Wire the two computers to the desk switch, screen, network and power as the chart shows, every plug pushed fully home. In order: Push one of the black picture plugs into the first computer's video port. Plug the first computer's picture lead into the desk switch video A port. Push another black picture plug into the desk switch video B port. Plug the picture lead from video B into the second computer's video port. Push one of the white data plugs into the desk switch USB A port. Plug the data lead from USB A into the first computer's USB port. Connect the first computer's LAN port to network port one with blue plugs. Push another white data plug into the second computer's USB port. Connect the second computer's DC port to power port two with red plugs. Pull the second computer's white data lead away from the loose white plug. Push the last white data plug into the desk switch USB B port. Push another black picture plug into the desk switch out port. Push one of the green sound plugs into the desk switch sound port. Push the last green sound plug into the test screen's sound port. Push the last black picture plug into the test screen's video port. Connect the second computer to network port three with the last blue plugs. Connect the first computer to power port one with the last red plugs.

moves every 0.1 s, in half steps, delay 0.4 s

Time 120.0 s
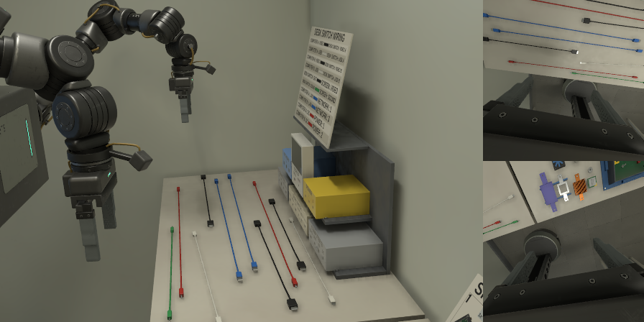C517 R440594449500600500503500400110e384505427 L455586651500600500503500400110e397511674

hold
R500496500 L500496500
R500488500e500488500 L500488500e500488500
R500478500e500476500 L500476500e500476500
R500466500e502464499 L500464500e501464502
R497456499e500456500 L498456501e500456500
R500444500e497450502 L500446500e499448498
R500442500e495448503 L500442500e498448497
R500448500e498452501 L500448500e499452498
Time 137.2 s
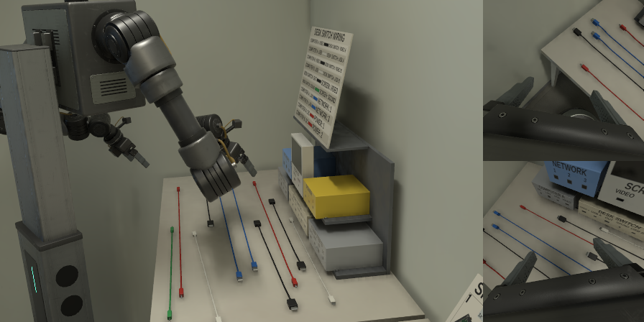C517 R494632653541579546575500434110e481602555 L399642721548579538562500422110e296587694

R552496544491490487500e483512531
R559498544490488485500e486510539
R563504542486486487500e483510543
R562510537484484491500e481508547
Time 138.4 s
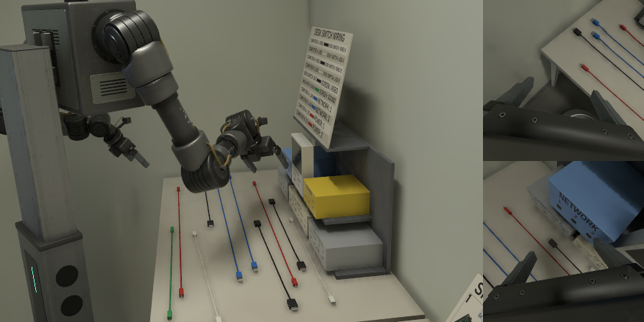C517 R519638671540583540588478457109e473606576 L399642721548579538562500422110e296587694

R465568509497474527500e476498543
R469540512500478524500e482496541
R464524501501484519500
R471510496501488512500
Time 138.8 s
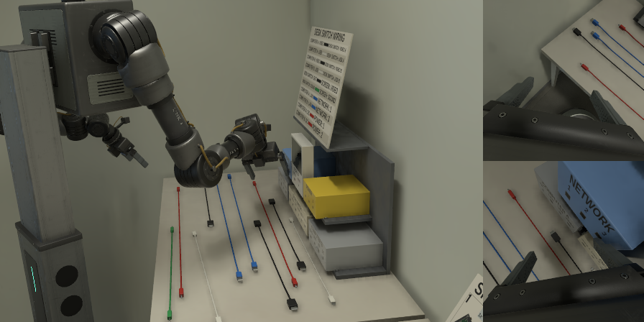C517 R517645670527588540595484472110e469606583 L398641720549578538562500422110e296587694

R483504497
hold
hold
hold
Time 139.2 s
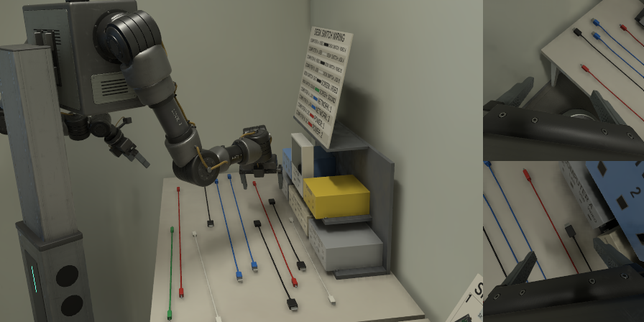C517 R511654672508591542599499485110e465606590 L399642721548579538562500422110e296587694

hold
hold
hold
R500500500500500500460
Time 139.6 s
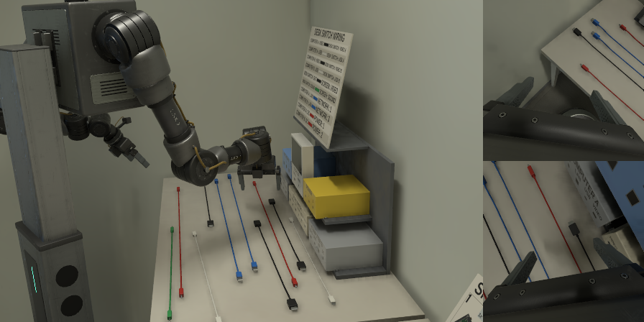C517 R510654672506591542599500487110e465606591 L399642721548579538562500422110e296587694

R500502500500500500460
R500502500500500500460
R500500500500500500460
R502498499500500500460
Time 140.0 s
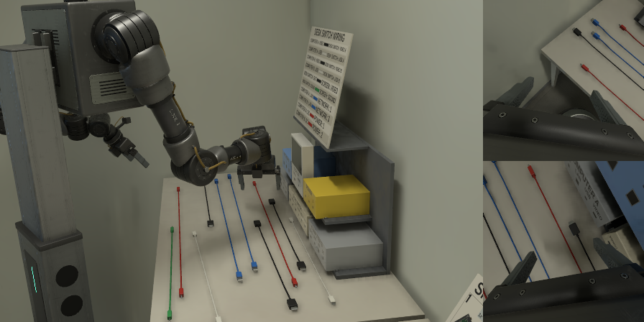C517 R510654672506591542599500487110e465606591 L399642721548579538562500422110e296587694

R502500499500500500460
R500500500
hold
hold
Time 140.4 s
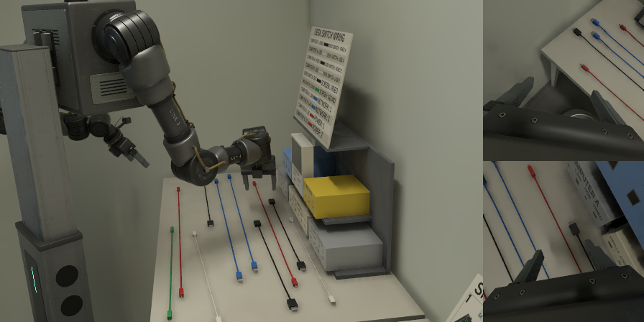C517 R510654672506591542599500487072e465606591 L399642721548579538562500422110e296587694

hold
R506504505501502502500
R519512516501508502500
R529520528500512500500
R537524533499514498500
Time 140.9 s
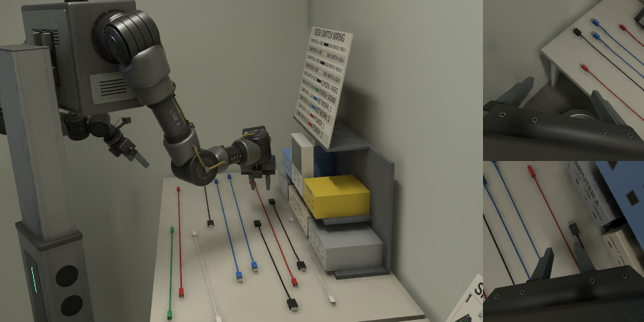C517 R510654672506591542599500487039e465606591 L399642721548579538562500422110e296587694

R534530532500514500500
R532536529502514499500
R524540520502512499500
R513542508
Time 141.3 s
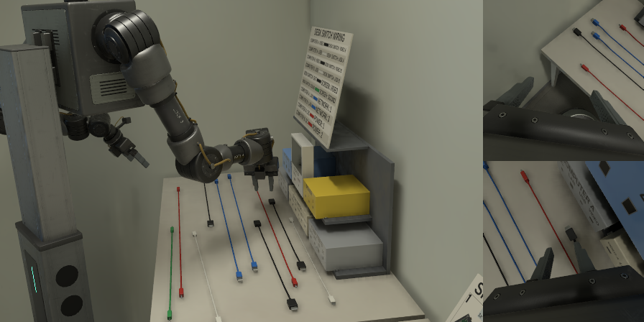C517 R514657675507591541598500482039e468604592 L399642721548579538562500422110e296587694

R504540502
R499536498
R500526500
hold
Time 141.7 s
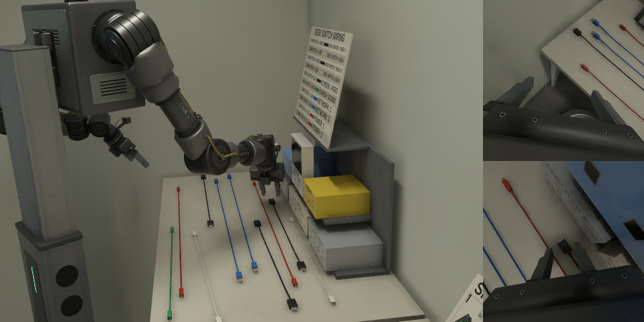C517 R519664681511591541596500473039e474601595 L399642721548579538562500422110e296587694

hold
R500500500500500500460
hold
hold
